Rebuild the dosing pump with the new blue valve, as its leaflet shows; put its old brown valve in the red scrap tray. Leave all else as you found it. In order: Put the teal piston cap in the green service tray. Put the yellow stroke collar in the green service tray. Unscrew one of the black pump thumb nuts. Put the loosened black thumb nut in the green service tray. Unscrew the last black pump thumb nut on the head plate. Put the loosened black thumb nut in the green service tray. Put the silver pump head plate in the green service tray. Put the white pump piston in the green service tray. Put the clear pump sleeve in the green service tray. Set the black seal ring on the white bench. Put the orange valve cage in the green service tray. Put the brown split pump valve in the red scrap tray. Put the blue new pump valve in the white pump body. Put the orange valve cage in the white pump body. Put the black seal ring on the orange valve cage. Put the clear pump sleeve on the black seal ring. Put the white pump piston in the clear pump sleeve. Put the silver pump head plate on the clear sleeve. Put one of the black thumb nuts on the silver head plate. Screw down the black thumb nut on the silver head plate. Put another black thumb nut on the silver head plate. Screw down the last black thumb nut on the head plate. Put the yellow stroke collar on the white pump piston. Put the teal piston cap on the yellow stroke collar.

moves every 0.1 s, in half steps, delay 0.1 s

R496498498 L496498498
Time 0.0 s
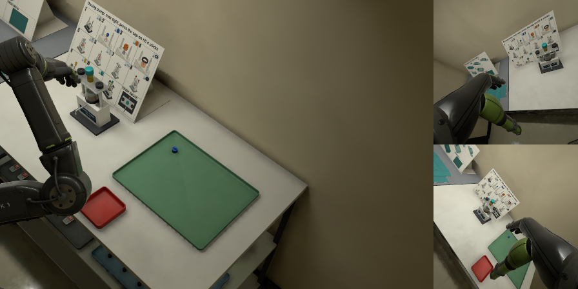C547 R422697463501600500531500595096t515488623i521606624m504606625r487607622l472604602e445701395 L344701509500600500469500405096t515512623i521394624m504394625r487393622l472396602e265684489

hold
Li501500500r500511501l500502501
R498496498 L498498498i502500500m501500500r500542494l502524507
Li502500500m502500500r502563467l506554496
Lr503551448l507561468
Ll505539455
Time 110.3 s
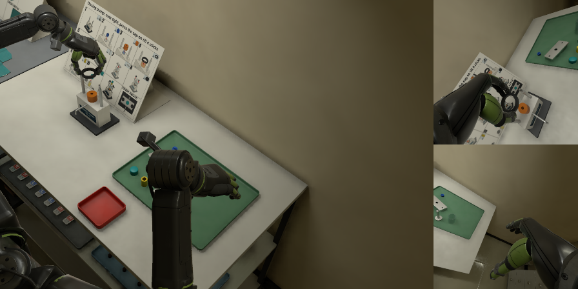C547 R518697391501600500576500565096t515488623i521606624m504606625r487607622l472604602e502701321 L429742546500600500405500469043t515486624i523427626m506428625r490457556l478458551e338712510

L572498437500482500500
L568530439500482500500
L561554446500482500500
L550572455500484500500
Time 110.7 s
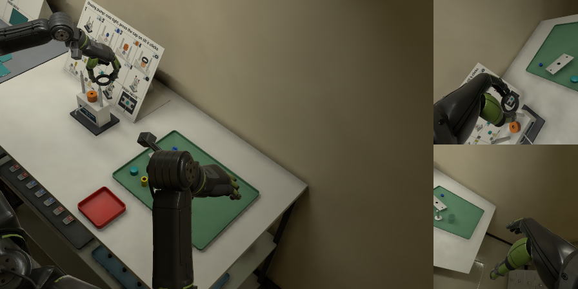C547 R518697390501600500576500565096t515488623i521606624m504606625r487607622l472604602e502701321 L443746534500600500409500458043t515486624i523427626m506428625r490457556l478458551e347713511

L540582462500484500500
L533590469500484498500
L527592473500486498500e528530499
L522596478500486500500
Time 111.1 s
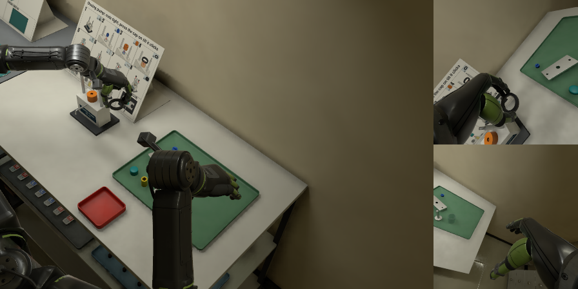C547 R518697391501600500576500565096t515488623i521606624m504606625r487607622l472604602e502701321 L452765526500600500415500448043t515486624i523427626m506428625r490457556l478458551e354720512

L516598482500484500500
L511600489500484500500
L505596493502486500500
L502582496502490500500
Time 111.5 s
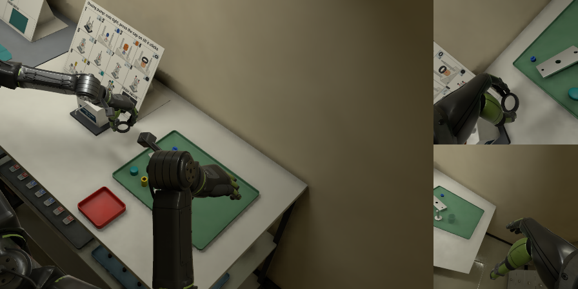C547 R518697390501600500576500565096t515488623i521606624m504606625r487607622l472604602e502701321 L455787523499600500421499438043t515486624i523428626m506428625r490457556l478458551e359730510

L498564498
L498542500500498498500e506516495
L498526500e506508497
L498510500e504502500
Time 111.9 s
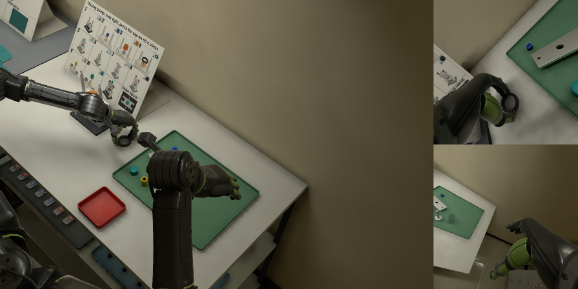C547 R518697390501600500576500565096t515488623i521606624m504606625r487607622l472604602e502701321 L456800523500600500424500436043t515486624i523428626m506428625r490457556l478458551e361734509

Lt499490499i500505499
hold
hold
L498500500t500495500i500502500m500502500
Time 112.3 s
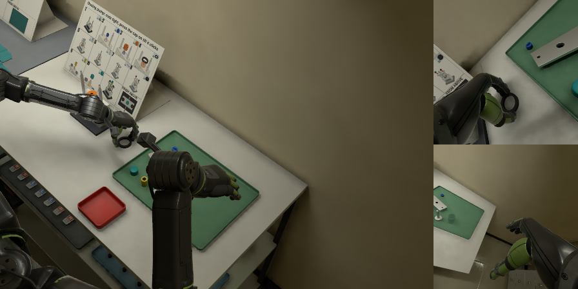C547 R518697390501600500576500565096t515488623i521606624m504606625r487607622l472604602e502701321 L456800523500600500424500435043t515486624i524428625m506428625r490457556l478458551e361734509

L498498498t501500500i499500500m500500501
Lt500502500i500498500m500498500
L496498500t500504500i500496500m500496500
L496496500t500507500i500489500m500488500r500501502l500501501
L498492500t500505500m500487500r500504504l500502505
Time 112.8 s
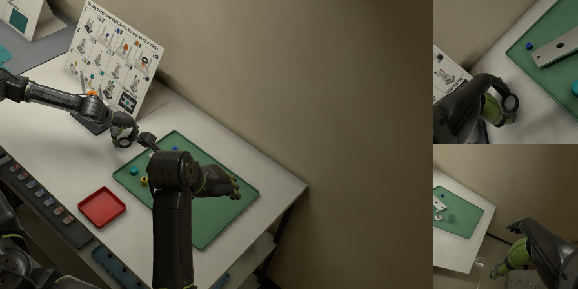C547 R518697391501600500576500565096t515488623i521606624m504606625r487607622l472604602e502701321 L456800523500600500424500435049t515489624i524425626m506425625r490457556l478458551e361734509

L498474500500502500500t500499500i500494500m500489499r500501505l500501504
L498452500t500497500m500498500r500501503l501502504
L494426503500508500500m500502500r500499504l501501504
L488406505500514500500r500500504l501501504
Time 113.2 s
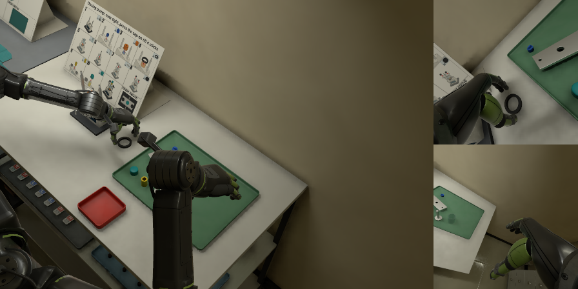C547 R518697391501600500576500565096t515488623i521606624m504606625r487607622l472604602e502701321 L456793523500600500423500437060t515491624i524417626m506414625r490459561l478461556e359730510

L481396512500514500500l500499503
L476396516500514500500r500500502l500500501
L470400523500516500500l500500501e472452505
L467402527498516500500r500501501
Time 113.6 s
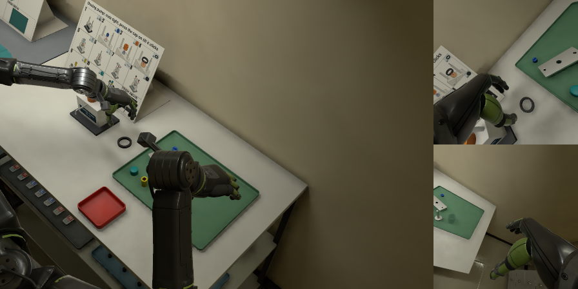C547 R518697390501600500576500565096t515488623i521606624m504606625r487607622l472604602e502701321 L451771526500600501416500446059t515490624i524417626m506416625r490459565l478461559e352720511

L463402530498514500500r500501501
L461404532500514500500
L455410537500514500500
L448418541500514500500
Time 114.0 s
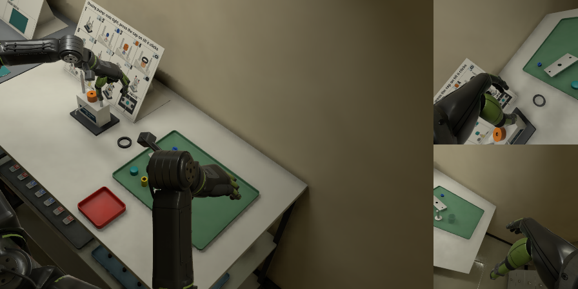C547 R518697391501600500576500565096t515488623i521606624m504606625r487607622l472604602e502701321 L443750533500600500411500455059t515490624i524417626m506416625r490460566l478461560e345713511

L439432550500516500500
L431454557500518500500
L435498553500520500500
L446536546500518500500
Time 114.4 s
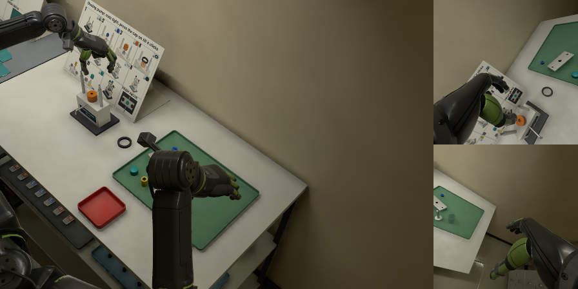C547 R518697390501600500576500565096t515488623i521606624m504606625r487607622l472604602e502701321 L430738545500600500406500467059t515490624i524417626m506416625r490460566l478461560e338712510

L469548527500514500500
L489540509500508500500
L498522498
L498508496
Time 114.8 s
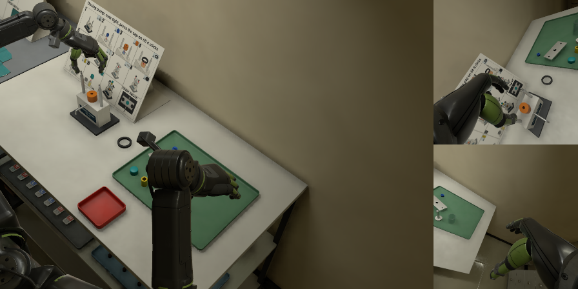C547 R518697391501600500576500565096t515488623i521606624m504606625r487607622l472604602e502701321 L424748550500600499403500475059t515490624i524417626m506416625r490460566l478461560e336715509

hold
hold
hold
L500516498t500495500i500505500m500505500e498498500
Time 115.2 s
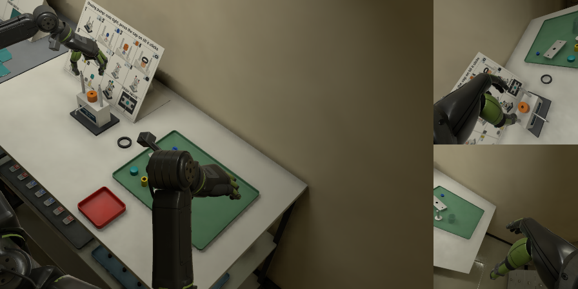C547 R518697391501600500576500565096t515488623i521606624m504606625r487607622l472604602e502701321 L424748550500600500403500475059t515490624i524417626m506416625r490460566l478461560e336715509

L500538498502500502500
L498560500m500505500
L498576500500500500500t500496500i500504500m500504500
L498580498m500502500l500500499
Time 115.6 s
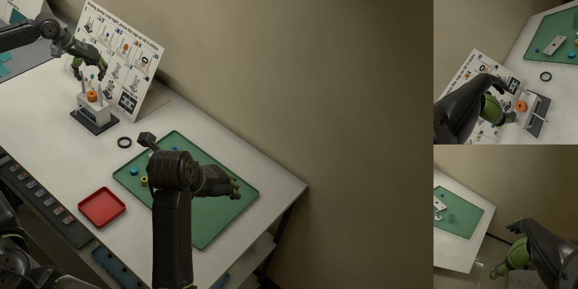C547 R518697391501600500576500565096t515488623i521606624m504606625r487607622l472604602e502701321 L424759550499600500403499475049t515485625i524421626m506421625r490460566l478461560e335717509

L498572498m500502500l501500500
L498552498t500495499i500503499m500503499l501500499
L500532498t500499500i500500499m500501500l501500500
L500514498i500499500
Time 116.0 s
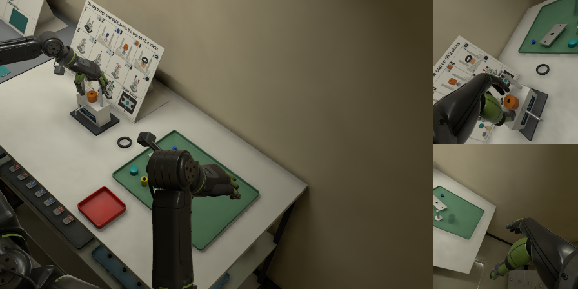C547 R518697391501600500576500565096t515488623i521606624m504606625r487607622l472604602e502701321 L424773550500600500403500475041t515481624i524425625m506425625r490460566l479461559e335721508

Lt500502500
Lt500501500
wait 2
L500498498t500495500i500505500m500505500
L500500498
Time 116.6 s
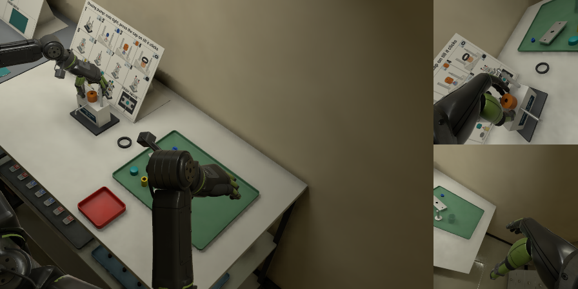C547 R518697391501600500576500565096t515488623i521606624m504606625r487607622l472604602e502701321 L424774550500600500403500475042t515482624i524425625m506425625r490460566l479461559e335721508

Lt500495500i500505500m500505500
Lt500496500i500505500m500505500
Lt500496500i500505500m500505500
Lt500496500i500505500m500505500
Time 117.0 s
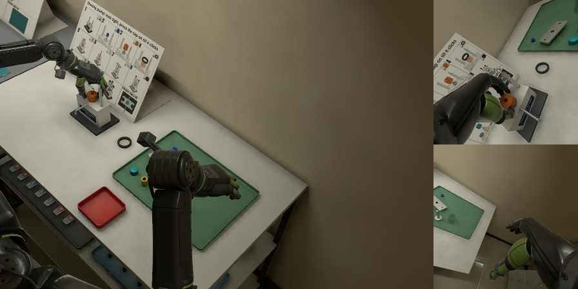C547 R518697391501600500576500565096t515488623i521606624m504606625r487607622l472604602e502701321 L424774550500600500403500475031t515477624i524431626m506431626r490460566l479461559e335721508

Lt500499500i500501500m500501500
Lt500494499i499502499m500502499r500500499l500500499
Lt501489498i499504499m500504498r500500497l500500498
Lt501488497i499505499m500505498l500500497
Lt501487497i500507499m500506498r500500497
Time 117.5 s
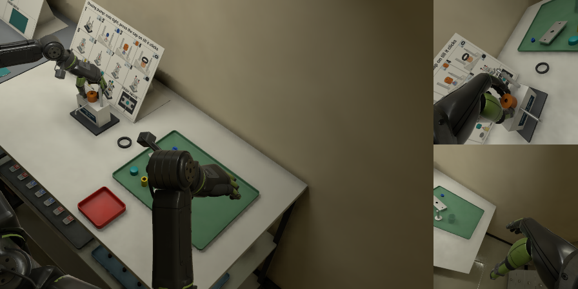C547 R518697391501600500576500565096t515488623i521606624m504606625r487607622l472604602e502701321 L424774550500600500403500475029t515476625i523432625m506432625r490460564l479461558e335721508

Lr500500497l501499497
L498494498m500507498r500500497
L498478498i499507498r500500497l501499498
L500460498r500499497l500500498
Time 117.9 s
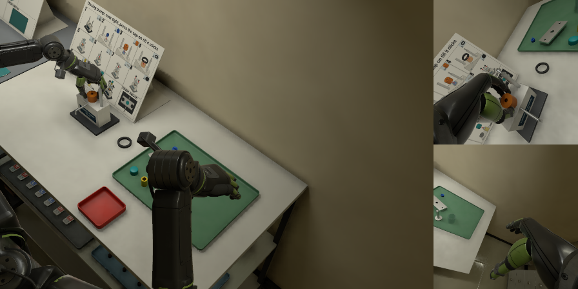C547 R518697391501600500576500565096t515488623i521606624m504606625r487607622l472604602e502701321 L424774550500600500403500475028t515475624i524432626m506433625r490460560l479460555e334721508

L500446498
L498440498m500506498r500499498l500500498e500476502
L498438498e502480502
L500438498e504486502
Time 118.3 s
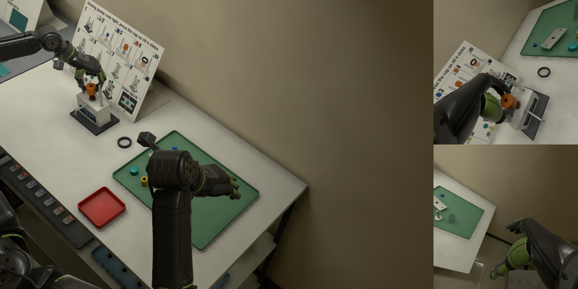C547 R518697391501600500576500565096t515488623i521606624m504606625r487607622l472604602e502701321 L424762550500600500403500475028t515476624i524432625m506433625r491459558l479460552e334717509

L500442496r499499499l500499499e504486502
L500438496
L507434491500502500500
L520434482r500499499l500499499
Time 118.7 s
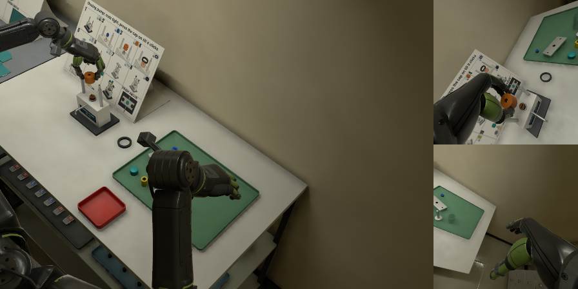C547 R518697391501600500576500565096t515488623i521606624m504606625r487607622l472604602e502701321 L425749550500600500403500475028t515476624i524432625m506433625r490458557l479459551e336714509

L546460459500504500500
L572490439
L583510429500504500500
L583518427e551500509
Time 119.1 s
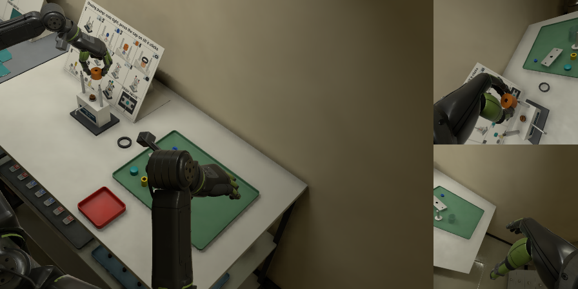C547 R518697391501600500576500565096t515488623i521606624m504606625r487607622l472604602e502701321 L437743540500600500402500478028t515476624i524432625m506433625r490458556l478458550e345713511

L581524428500502500500e557498506
L581524430500504500500
L580526432
L580530432500502500500
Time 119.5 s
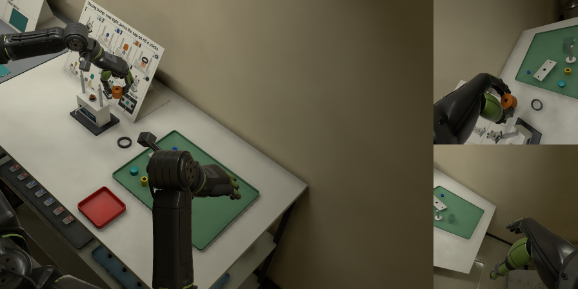C547 R518697391501600500576500565096t515488623i521606624m504606625r487607622l472604602e502701321 L455748524499600500402499480028t515476624i524432625m506433625r490458556l478458550e358714512

L580534432500504498500
L578538432
L576540434500502500500e575508487
L576542434500504500500e578512480
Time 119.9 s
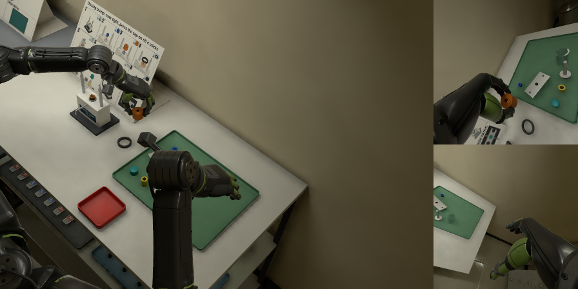C547 R518697390501600500576500565096t515488623i521606624m504606625r487607622l472604602e502701321 L473757509500600500402500482028t515476624i524432625m506433625r490458556l478458550e375717510

L574542436e578522474
L574544438500502498500e575520470
L572554439500502500500
L570552439500504498500
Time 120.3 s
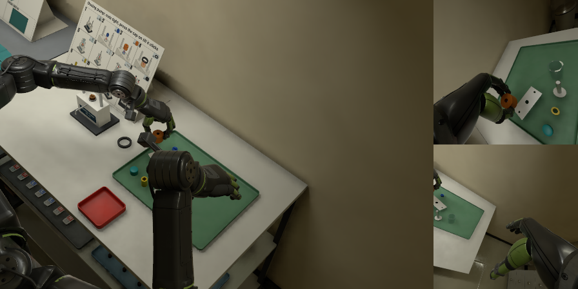C547 R518698390501600500576500565096t515488623i521606624m504606625r487607622l472604602e502701321 L490767495499600500401499485028t515476624i524432625m506433625r490458556l478458550e392721503

L570552439
L569556441502502498500
L565562443502502500500
L558568452500504500500
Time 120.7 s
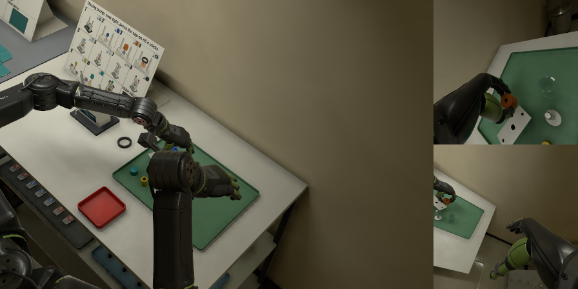C547 R518697390501600500576500565096t515488623i521606624m504606625r487607622l472604602e502701321 L508782480499600500401499487028t515476624i524432625m506433625r490458556l478458550e408728492

L535572470e537530452
L511570489
L498550500
L494528503
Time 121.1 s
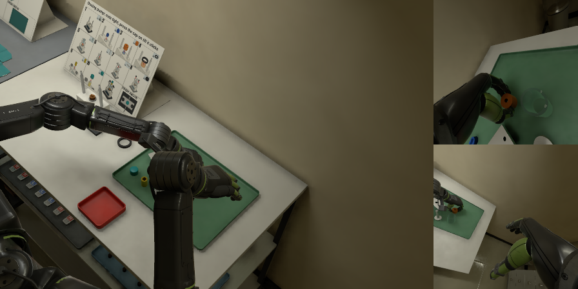C547 R518697390501600500576500565096t515488623i521606624m504606625r487607622l472604602e502701321 L513796476499600500401499489028t515476624i524432625m506433625r490458556l478458550e413734484

L496510502
hold
hold
L496504502500500500500
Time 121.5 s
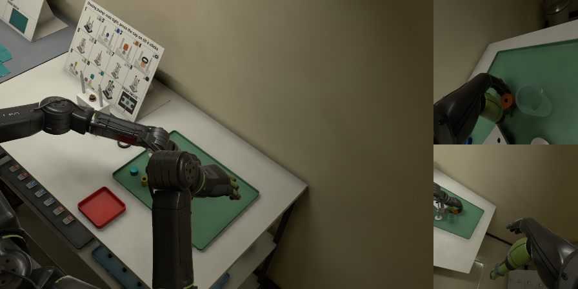C547 R518697390501600500576500565096t515488623i521606624m504606625r487607622l472604602e502701321 L513797476500600500401500489028t515476624i524433625m506433625r490458556l478458550e413735484

Lt501491498i499504499m500504499
L496502502t500497500i500501500m500501500
L496500500t500501500i500499500m500499500
Lt500503500i500497500m500496500
Lt500504500i500495500m500495500
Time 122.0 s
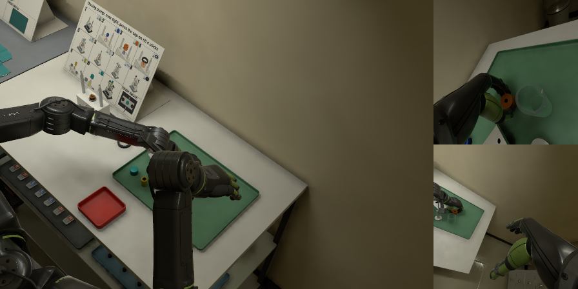C547 R518697390501600500576500565096t515488623i521606624m504606625r487607622l472604602e502701321 L513797476500600500401500489031t515478625i524432625m506432625r490458556l478458550e413735484

L496496502t500507500i500492500m500491500r500500503l500501503
L496488502t500504500m500494500r500501504
L496472500r500502507l501502506
L494454501r500501504l500501503
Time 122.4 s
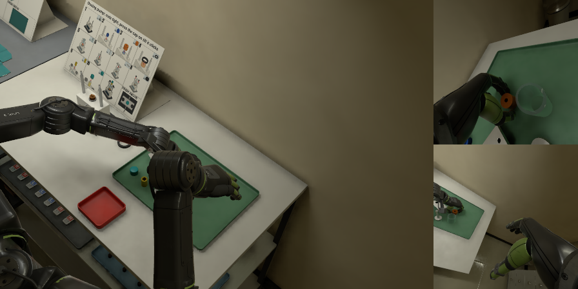C547 R518697390501600500576500565096t515488623i521606624m504606625r487607622l472604602e502701321 L513795476500600500401500489045t515483625i524424625m506424625r490459560l478460554e413734485

L485434510r500500504
L470422523500498500500r500500502l500500502
L450424539500496500500t500499500r500500502e457460551
L435436551r500500502
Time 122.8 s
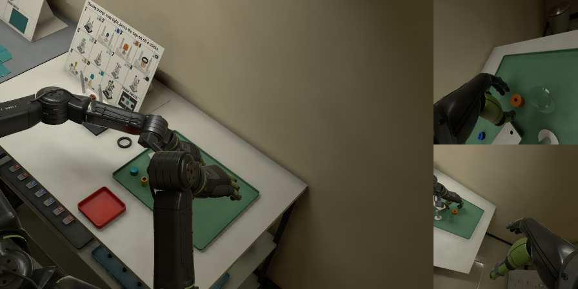C547 R518697390500600500576500565096t515488623i521606624m504606625r487607622l472604602e502701321 L509782480500600500401500488045t515483624i524423625m506424625r490459564l478460557e407727493

L427444557500498500500l501500502
L426446560500498500500r500501501
L424448560500496500500
L424450560e429472537
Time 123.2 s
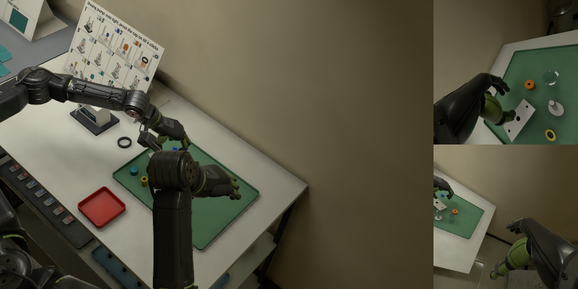C547 R518697390501600500576500565096t515488623i521606624m504606625r487607622l472604602e502701321 L491768494501600501401501485044t515483624i524423625m506424625r490460566l479461559e391722504

L424452560498498502500
L424454562498498502500
L422456562500498500500
L422460564500496500500
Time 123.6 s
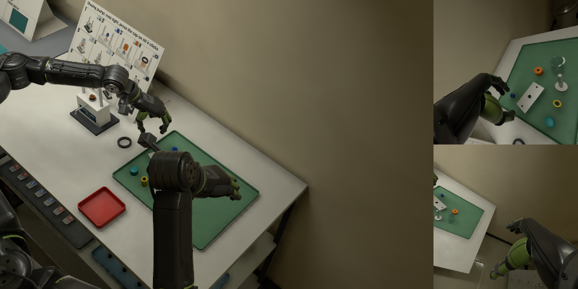C547 R518697390500600500576500565096t515488623i521606624m504606625r487607622l472604602e502701321 L477760506500600500401500483044t515483624i524423625m506424625r490460566l479461559e374717510

L420462564
L420464562500498502500
L420466564500496502500e434484505
L422470564e434486501
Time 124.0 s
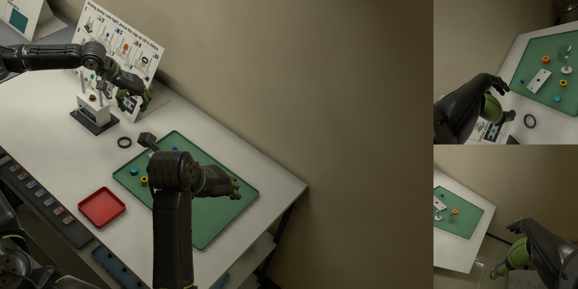C547 R518697390501600500576500565096t515488623i521606624m504606625r487607622l472604602e502701321 L460752520500600501402500481044t515483624i524423625m506424625r490460566l479461559e358715512

L420472564500498500500e438490498
L418476564500498500500e441496496
L418476566500496500500e447494495
L420480566
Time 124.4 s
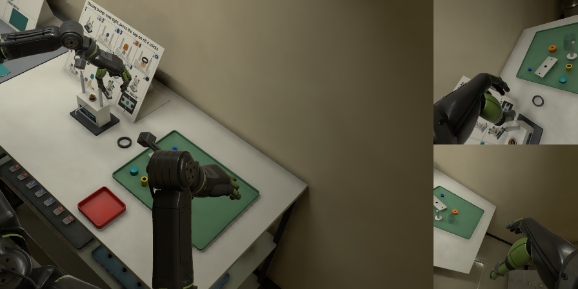C547 R518697391501600500576500565096t515488623i521606624m504606625r487607622l472604602e502701321 L442747535500600501402500479044t515483624i524423625m506424625r490460566l479461559e345713511

L420484564500496500500
L425492558
L450510539
L476524518500498502500
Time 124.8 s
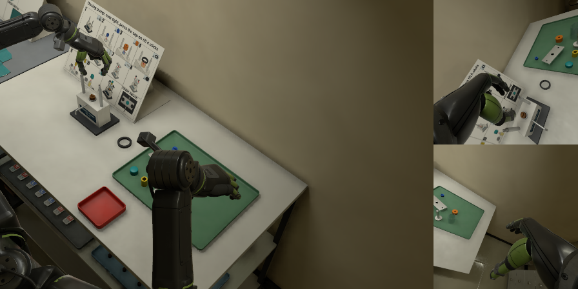C547 R518697391501600500576500565096t515488623i521606624m504606625r487607622l472604602e502701321 L426744548500600500403500476044t515483624i524423625m506424625r490460566l479461559e337713509

L490518505
L498506500
L500500498
hold
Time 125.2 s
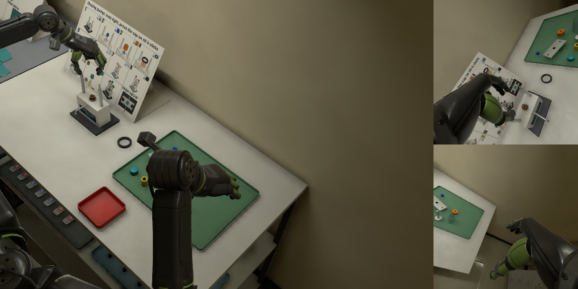C547 R518697391501600500576500565096t515488623i521606624m504606625r487607622l472604602e502701321 L424748550499600500403499476044t515483624i524423625m506424625r490460566l479461559e336714509

hold
L498518498500500498500t500495500i500505500m500505500
L500542498
L500564498t500495500i500505500m500505500
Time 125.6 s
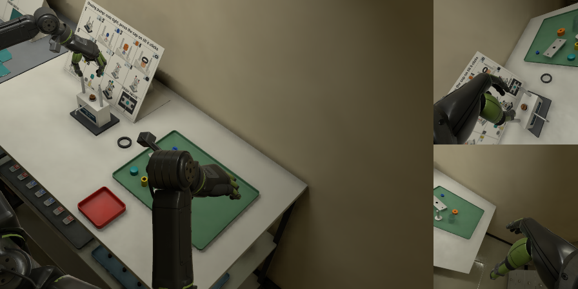C547 R518697391501600500576500565096t515488623i521606624m504606625r487607622l472604602e502701321 L424753550500600500403500476037t515479625i524427625m506428625r490460566l479461559e335715509

L500578498t500499500i499500500m500501500
L498582498t500495499i499502499m500502499e494516497
L498576500t500498500i500503500m500502500
L498554500t500496499i500503500m500502500
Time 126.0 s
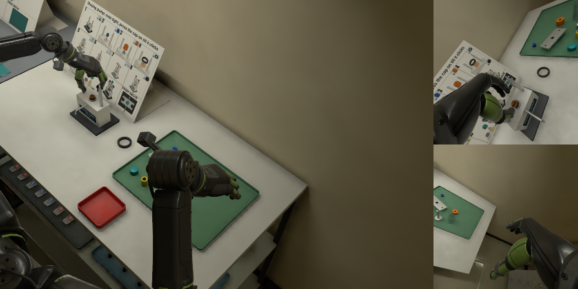C547 R518697391501600500576500565096t515488623i521606624m504606625r487607622l472604602e502701321 L424770550500600500403500476030t515475624i523430625m506430625r490460566l479461559e335719508

L500532498t500492498i500504499m500504499r500500498l500500498
L500512498t500498500i499500500m500501500r500499500l500501500
L500504496t500495500i500502500m500502500r500500499l500500499
Lt500505501i500499501m500498501r500500501l500500501
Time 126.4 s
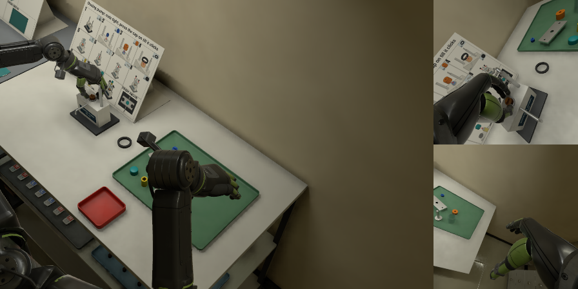C547 R518697391501600500576500565096t515488623i521606624m504606625r487607622l472604602e502701321 L424775550500600500403500476024t515471624i523432625m506433625r490460565l479461559e335721508

Lr500500501l500500501
hold
hold
L498498500t500496500i500505500m500505500
hold
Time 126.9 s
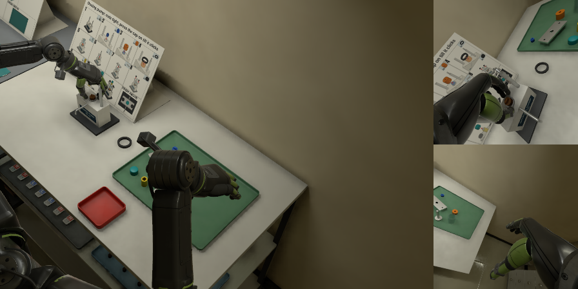C547 R518697391501600500576500565096t515488623i521606624m504606625r487607622l472604602e502701321 L424775550500600500403500476029t515475624i523432625m506431625r490460566l478461559e335721508

Li500505500m500505500
L498498498t500497500i500505500m500505500
Lt500497500i500505500m500505500
Li500505500m500505500
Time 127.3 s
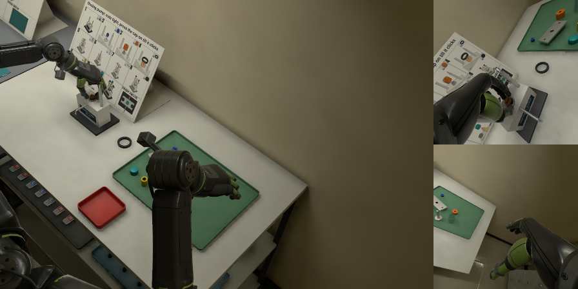C547 R518697391501600500576500565096t515488623i521606624m504606625r487607622l472604602e502701321 L424775550500600500403500476017t516470624i523439626m506438626r490460566l478461560e335721508

Lt500501500i500501499m500501499
Lt500497499i500502499m500503498
Lt500492498i499504499m500505498r500500497l501500498
Lt501489497i499506498m500506497
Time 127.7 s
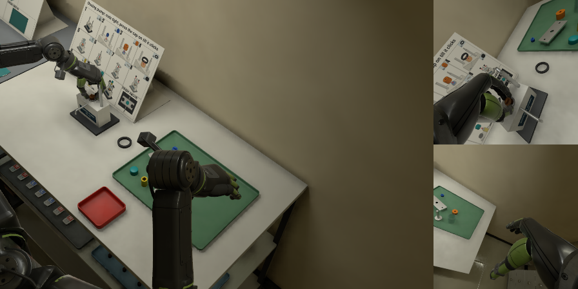C547 R518697391501600500576500565096t515488623i521606624m504606625r487607622l472604602e502701321 L424775550500600500403500476016t515470624i524440625m506438625r490460566l479461559e335721508

Lm500507497r500500497l501500497
Li499507498r500500497l501500497
L498496498r500500497
L498480496r500500497l500500498
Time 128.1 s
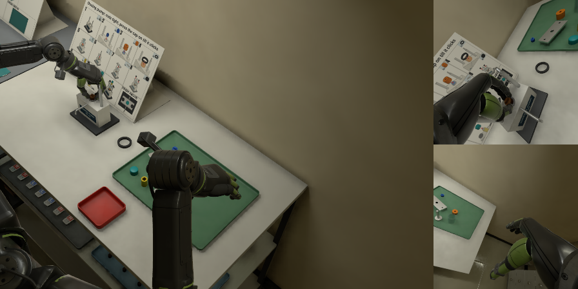C547 R518697391501600500576500565096t515488623i521606624m504606625r487607622l472604602e502701321 L424775550500600500403500476013t515468624i524441625m506438625r490460562l479461556e335721508

L498460498t501493498i499505498m500505498r500500497l500500498
L498446498t501494499m500504499l500500498
L500442498i499504499r500499498l500499498
L500440498m499503499
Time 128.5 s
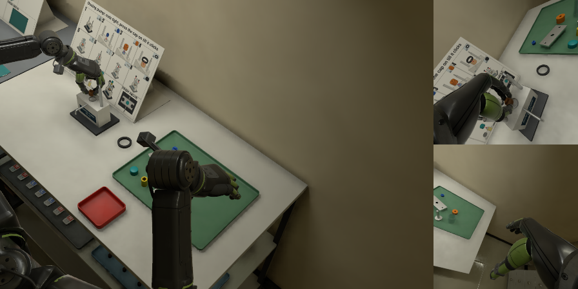C547 R518697391501600500576500565096t515488623i521606624m504606625r487607622l472604602e502701321 L424767550500600500403500476013t515469624i524442625m507440625r491460559l479461553e334719508

L500440498i499503499r499499499l500499499
L500440498
L500440498r499499499l500499499
L501436492500506500500
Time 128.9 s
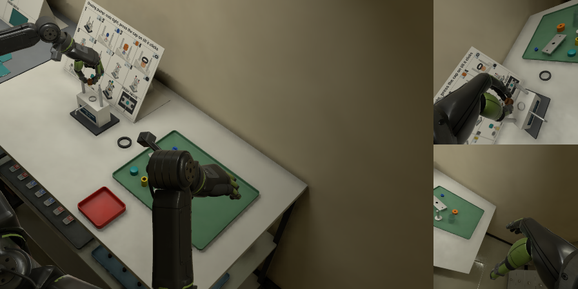C547 R518697391501600500576500565096t515488623i521606624m504606625r487607622l472604602e502701321 L424754550500600500403500476013t515469624i523441625m506440625r490459558l479460552e335716509

L504436478500512500500e509478505
L513462444500520500500
L521496411500524502500
L524520397500524502500
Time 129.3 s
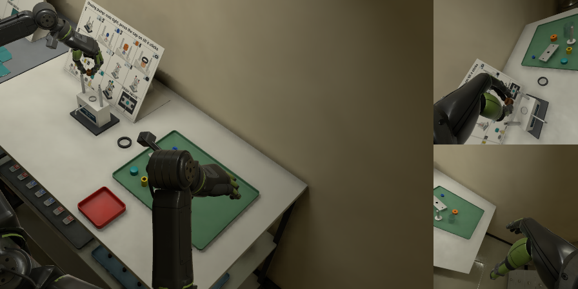C547 R518697391501600500576500565096t515488623i521606624m504606625r487607622l472604602e502701321 L426745542500600500401500487013t515469624i523441625m506440625r490458557l478459551e335713509

L524526397500524500500t501492498i500505499r500499499l500499500
L524532399498524500500t501491497i499505498
L524534401498524500500t501490497i499506498m500504498r500499499
L524536399498524500500t501492498i499505498m500503499e510508503
